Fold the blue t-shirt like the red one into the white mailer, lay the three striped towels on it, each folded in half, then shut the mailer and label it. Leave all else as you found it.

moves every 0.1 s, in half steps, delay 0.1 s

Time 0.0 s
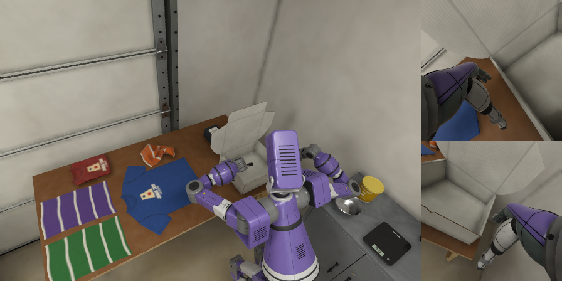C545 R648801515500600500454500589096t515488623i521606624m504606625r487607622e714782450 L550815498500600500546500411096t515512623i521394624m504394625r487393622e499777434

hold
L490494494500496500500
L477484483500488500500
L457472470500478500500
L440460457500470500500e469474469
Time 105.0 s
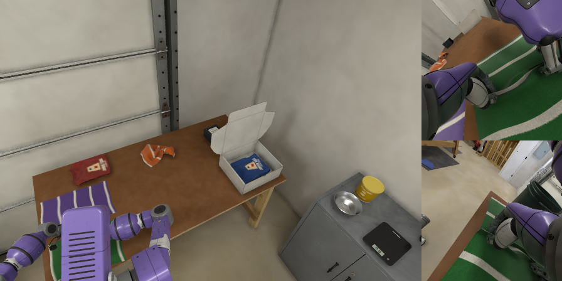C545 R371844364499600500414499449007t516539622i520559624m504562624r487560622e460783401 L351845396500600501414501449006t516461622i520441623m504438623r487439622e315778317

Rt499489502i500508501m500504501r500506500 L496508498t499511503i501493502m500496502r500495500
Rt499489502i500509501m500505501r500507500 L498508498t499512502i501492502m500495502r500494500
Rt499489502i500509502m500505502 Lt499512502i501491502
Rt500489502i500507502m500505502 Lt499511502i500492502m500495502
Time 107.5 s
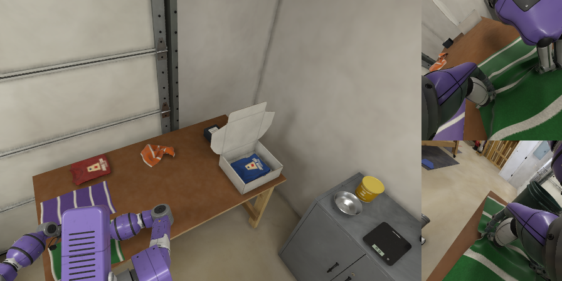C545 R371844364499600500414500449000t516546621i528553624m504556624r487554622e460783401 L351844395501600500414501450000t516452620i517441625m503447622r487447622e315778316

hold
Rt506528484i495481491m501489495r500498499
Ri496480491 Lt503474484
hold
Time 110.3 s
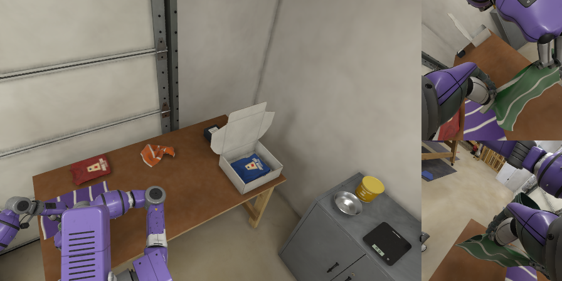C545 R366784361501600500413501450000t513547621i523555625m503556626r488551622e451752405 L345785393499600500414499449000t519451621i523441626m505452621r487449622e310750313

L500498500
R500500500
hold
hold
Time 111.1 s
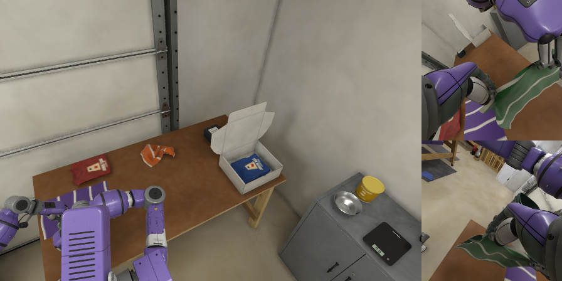C545 R366784361501600500413501450000t513547621i523555625m503556626r488551622e451752405 L345784393499600500414499449000t519451621i523441626m505452621r487449622e310750313

hold
B500498500
B500496500
B500494500
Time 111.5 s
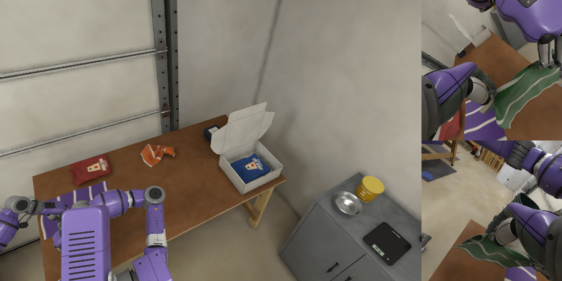C545 R366784361501600500413501450000t513547621i523555625m503556626r488551622e452752406 L346784393499600500414499449000t519451621i523441626m505452621r487449622e310750313

B500493500
B500491500
B501490500
B501488500
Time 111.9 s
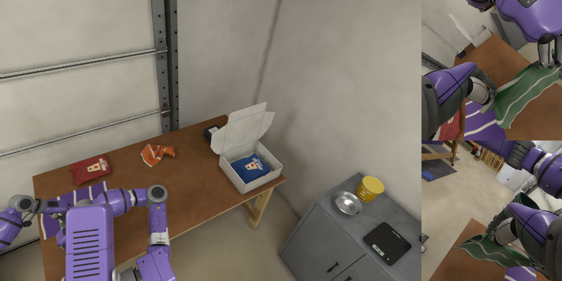C545 R370784363501600500413501450000t513547621i523555625m503556626r488551622e455752407 L349784395499600500414499449000t519451621i523441626m505452621r487449622e313750315

B501486500
B500484500
B500483500
B500481500
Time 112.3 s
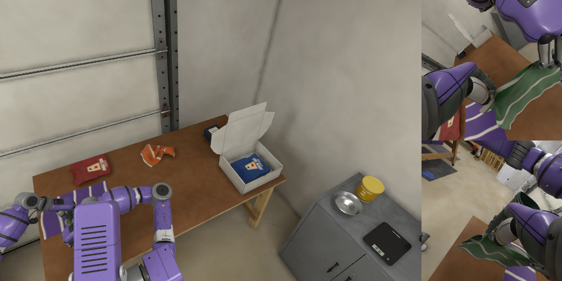C545 R375784367501600500413501450000t513547621i523555625m503556626r488551622e460752411 L354784398499600500414499449000t519451621i523441626m505452621r487449622e319750318

B501480500
B501478500
B501477500
B501475500
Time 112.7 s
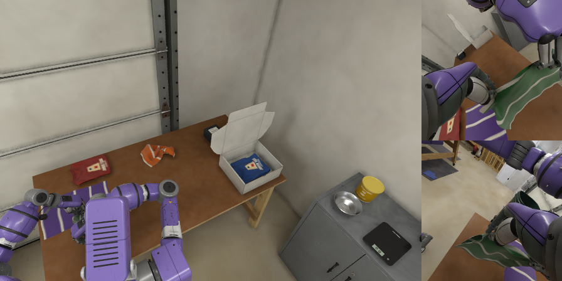C545 R382784371501600500413501450000t513547621i523555625m503556626r488551622e467752415 L362784403499600500414499449000t519451621i523441626m505452621r487449622e326750323

B501473500
B500472500
B500471500
B501470500
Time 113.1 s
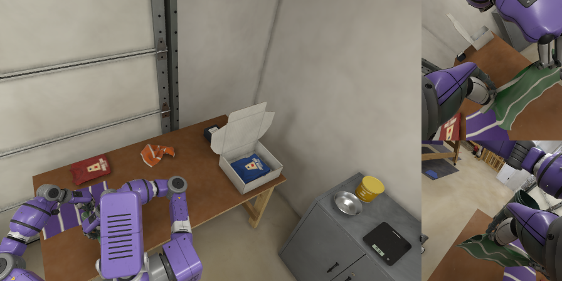C545 R392784377501600500413501450000t513547621i523555625m503556626r488551622e477752422 L372784409499600500414499449000t519451621i523441626m505452621r487449622e336750329

B501469500
B501468500
B501467500
B501465500
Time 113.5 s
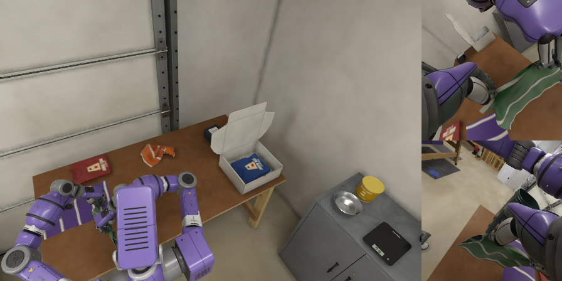C545 R404784384501600500413501450000t513547621i523555625m503556626r488551622e489752429 L383784416499600500414499450000t519451621i523441626m505452621r487449622e347750336

B501464500
B501463500
B502462500
B502461500
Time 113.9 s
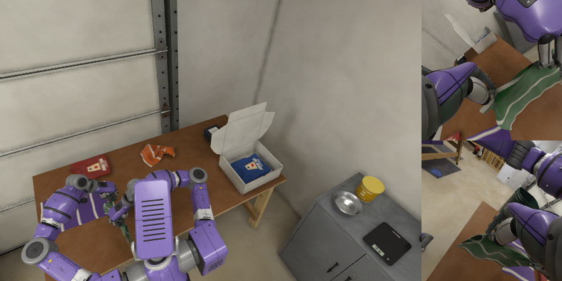C545 R416784393501600500413501450000t513547621i523555625m503556626r488551622e502752437 L396784424499600500414499449000t519451621i523441626m505452621r487449622e360750345

B501461500
B501461500
B501460500
B501458500
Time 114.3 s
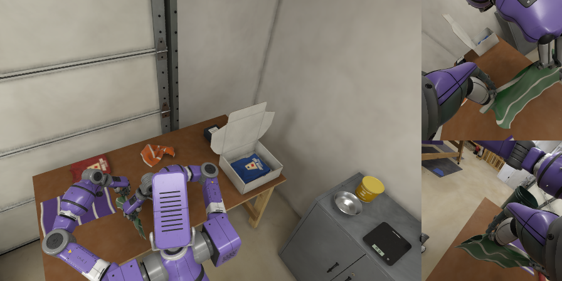C545 R430784401501600500413501450000t513547621i523555625m503556626r488551622e516752446 L410784433499600500414499449000t519451621i523441626m505452621r487449622e374750353

B501459500
B501457500
B501458500
B502458500
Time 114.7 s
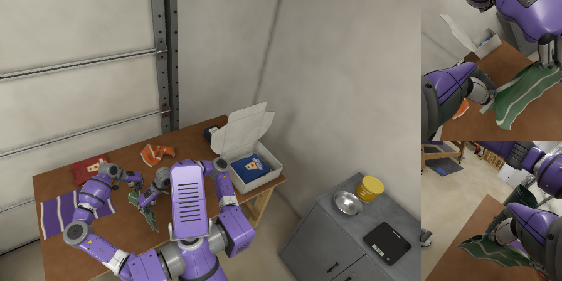C545 R445784411501600500413501450000t513547621i523555625m503556626r488551622e530752455 L425784443499600500414499449000t519451621i523441626m505452621r487449622e389750363

B502457500
B501457500
B501457500
B501457500
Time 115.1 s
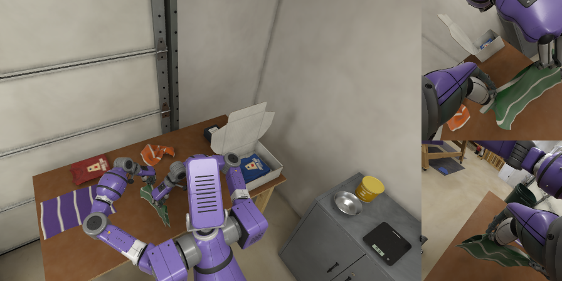C545 R461784420501600500413501450000t513547621i523555625m503556626r488551622e545752464 L440784452499600500414499449000t519451621i523441626m505452621r487449622e404750372

B502456500
B501457500
B501458500
B501457500
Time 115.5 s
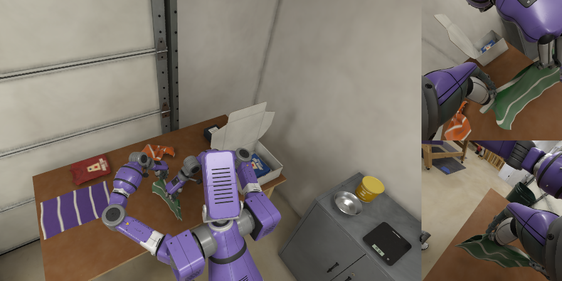C545 R476784430501600500413501450000t513547621i523555625m503556626r488551622e561752474 L455784462499600500414499449000t519451621i523441626m505452621r487449622e419750382

B502458500
B502458500
B501459500
B501460500
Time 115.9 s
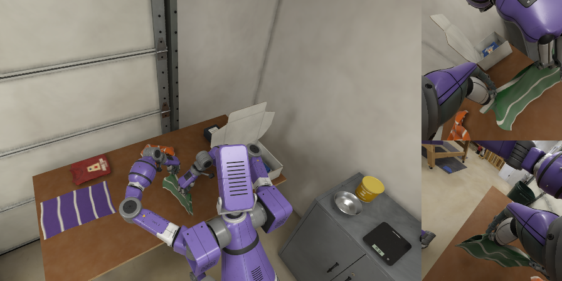C545 R490784439501600500413501450000t513547621i523555625m503556626r488551622e575752483 L470784471499600500414499449000t519451621i523441626m505452621r487449622e434750391

B501460500
B501461500
B501461500
B501463500
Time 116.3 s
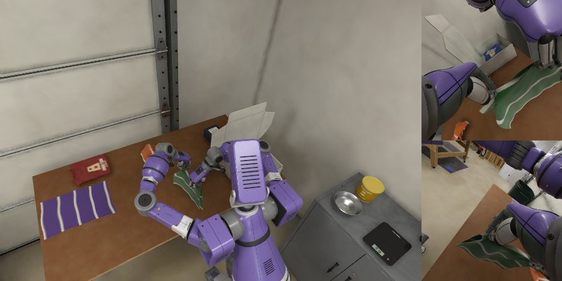C545 R504784448501600500413501450000t513547621i523555625m503556626r488551622e589752492 L484784480499600500414499449000t519451621i523441626m505452621r487449622e448750400

B501464500
B501464500
B501465500
B501466500
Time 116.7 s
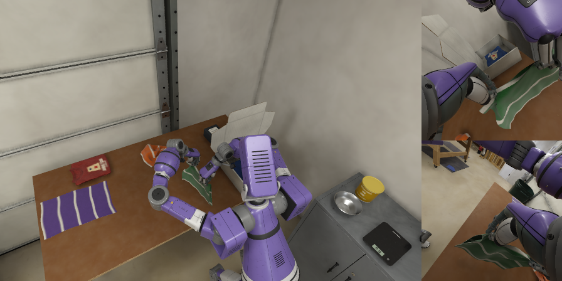C545 R517784456501600500413501450000t513547621i523555625m503556626r488551622e602752500 L496784488499600500414499449000t519451621i523441626m505452621r487449622e461750408

B501468500
B501468500
B501470500
B501471500
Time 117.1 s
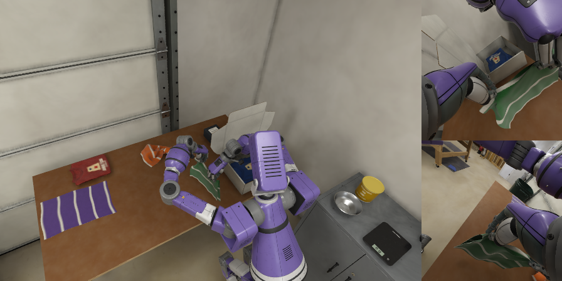C545 R528784463501600500413501450000t513547621i523555625m503556626r488551622e613752507 L507784494499600500414499449000t519451621i523441626m505452621r487449622e472750415

B501472500
B501474500
B501475500
B501477500
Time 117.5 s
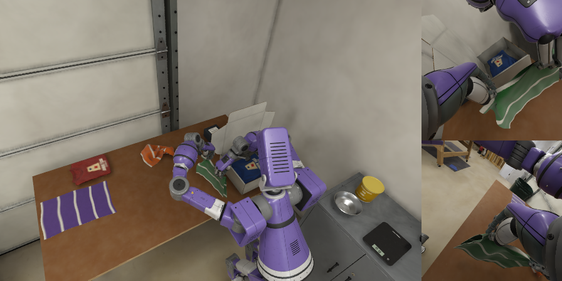C545 R538784469501600500413501450000t513547621i523555625m503556626r488551622e623752513 L517784500499600500414499449000t519451621i523441626m505452621r487449622e481750420

B501478500
B500480500
B500482500
B500483500
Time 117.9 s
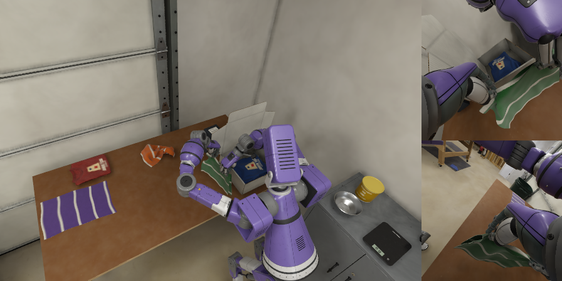C545 R545784473501600500413501450000t513547621i523555625m503556626r488551622e630752517 L524784505499600500414499449000t519451621i523441626m505452621r487449622e489750425

B501485500
B501487500
B501488500
B500489500
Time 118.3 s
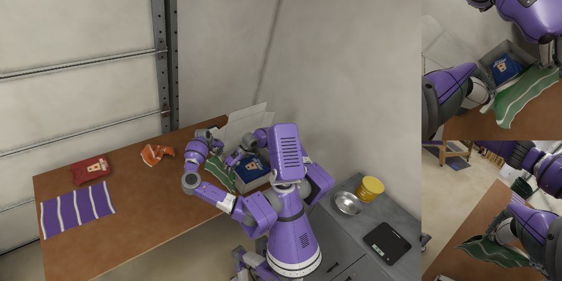C545 R550784476501600500413501450000t513547621i523555625m503556626r488551622e635752520 L529784508499600500414499449000t519451621i523441626m505452621r487449622e493750428

B500491500
B500493500
B500495500
hold
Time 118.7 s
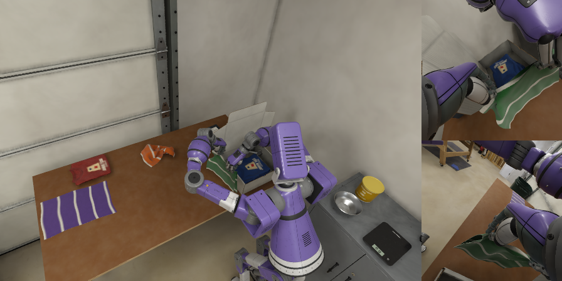C545 R552784478501600500413501450000t513547621i523555625m503556626r488551622e638752522 L532784510499600500414499449000t519451621i523441626m505452621r487449622e496750430

B500499500
hold
hold
hold
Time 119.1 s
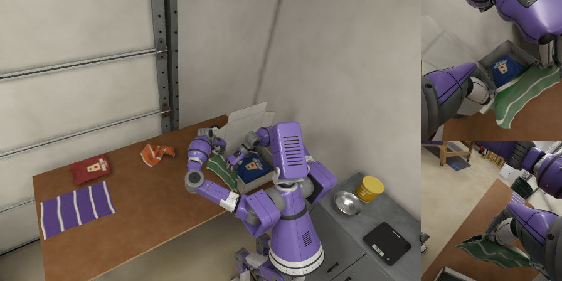C545 R553784478501600500413501450000t513547621i523555625m503556626r488551622e638752522 L532784510499600500414499449000t519451621i523441626m505452621r487449622e496750430

hold
hold
hold
hold
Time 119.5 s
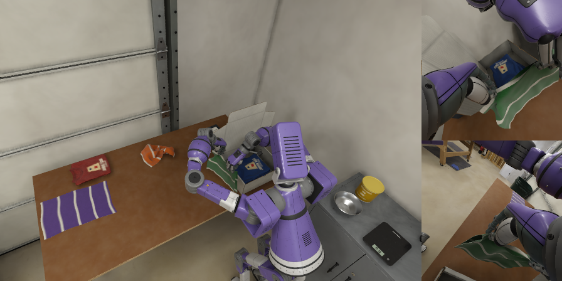C545 R553784478501600500413501450000t513547621i523555625m503556626r488551622e638752522 L532784510499600500414499449000t519451621i523441626m505452621r487449622e496750430

hold
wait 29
R508500504 L508500504
R516502511 L516502511
R525504517 L527504517
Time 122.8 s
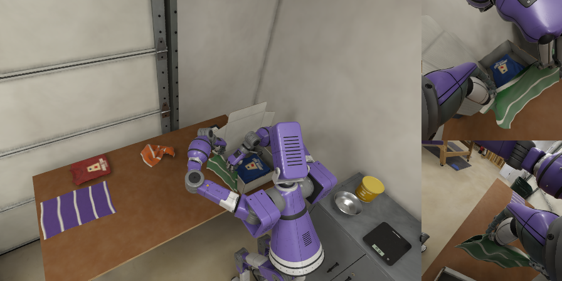C545 R554784479501600500413501450000t513547621i523555625m503556626r488551622e639752522 L533784510499600500414499449000t519451621i523441626m505452621r487449622e497750431

R533506521 L533504521
R537506524 L537504524
R539506526 L537506524
R537504524 L537506524
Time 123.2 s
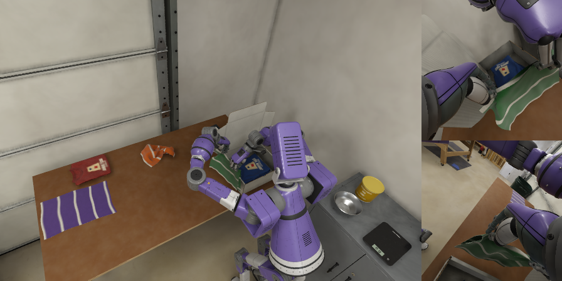C545 R560785483500600500413500450000t513547621i523555625m503556626r488550622e648754523 L540785515499600500414499449000t519451621i523441626m505452621r487449622e500750436

R537504524 L537506524
R537506524 L537504524e519494529
R537506524 L537506524e519492527
R535506523 L537506524502500498500
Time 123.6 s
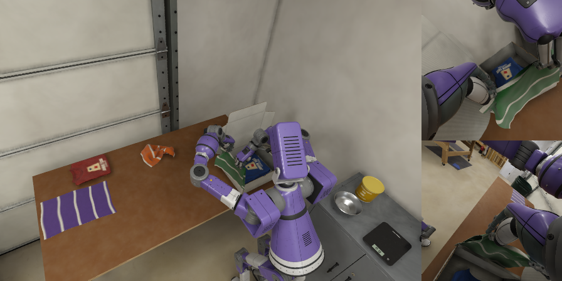C545 R568786488500600500413500450000t513547621i523555625m503556626r488550622e657756523 L547786520499600500414499450000t519451621i523441626m505452621r487449622e504749442

R535510523 L535508523
R537512524500498500500 L535510523
R537512522e544504492 L537512522
R535514521e542504492 L537516522
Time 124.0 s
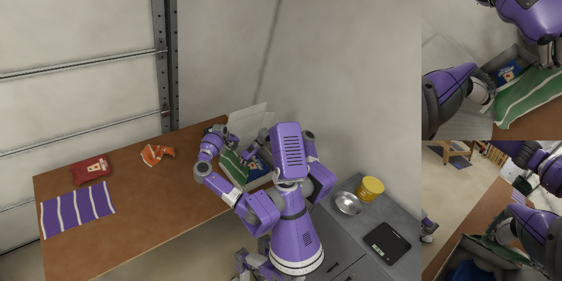C545 R575788493500600500414500449000t513547621i523555625m503556626r488550622e666758521 L555788524500600500414500450000t519451621i523441626m505452621r487449622e508750447

R533516521e540506490 L535516521
R533518521e538510490 L533518521
R533516521e543506488 L533516521
R535522519 L533522517
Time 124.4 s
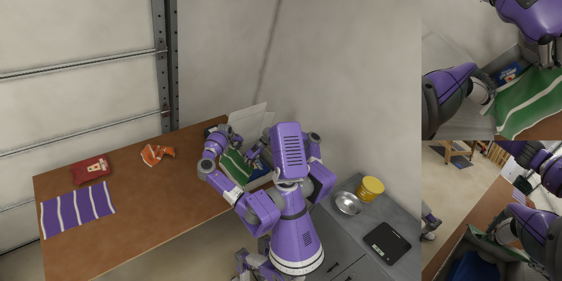C545 R583792497500600500414500449000t513547621i523555625m503556626r488550622e675759519 L562792529500600500414500450000t519451621i523441626m505452621r487449622e512752452

R533518519 L533516519
R531524517 L531526517
R529526517 L531526519
R527528517 L529528517
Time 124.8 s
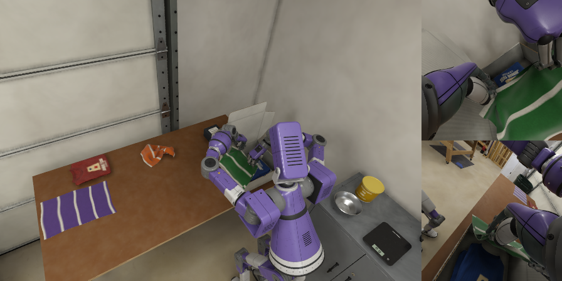C545 R589796501500600500414500449000t513547621i523555625m503556626r488550622e682761516 L569796533500600500414500450000t519451621i523441626m505452621r487449622e517754457

R527528517 L527528517
R527530517 L525530515
R527530515 L527530515e523508519
R527532515 L527532515
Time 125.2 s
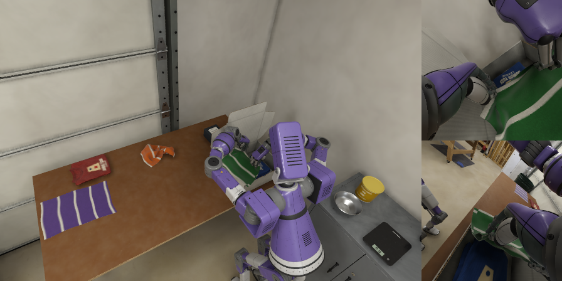C545 R595802505500600500414500449000t513547621i523555625m503556626r488550622e688763513 L575802536500600500414500449000t519451621i523441626m505452621r487449622e522757460

R525532515 L525532515
R525532515 L523532515
R523534515 L523534515
R523534513 L523534513
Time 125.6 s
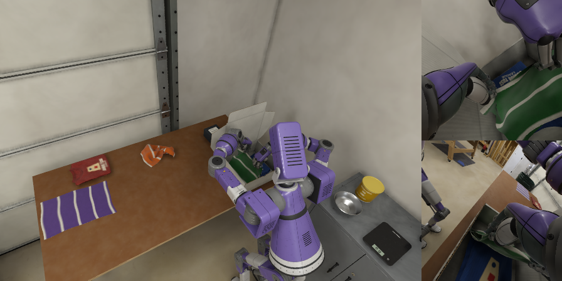C545 R601809508500600500414500449000t513547621i523555625m503556626r488550622e692765510 L580809539500600500414500450000t519451621i523441626m505452621r487449622e527760463

R523536513 L521536513
R521536513 L521536513
R521538513 L521536513
R521538513 L521538513
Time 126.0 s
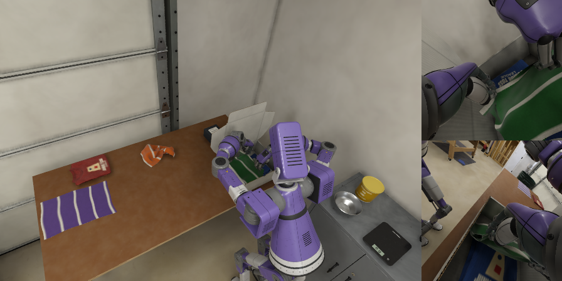C545 R605817510500600500414500449000t513547621i523555625m503556626r488550622e696766508 L585817542500600500414500450000t519451621i523441626m505452621r487449622e532765466

R522536511 L521534513
R523534513 L523534513
R523534513 L523534513
R525532515 L525534513
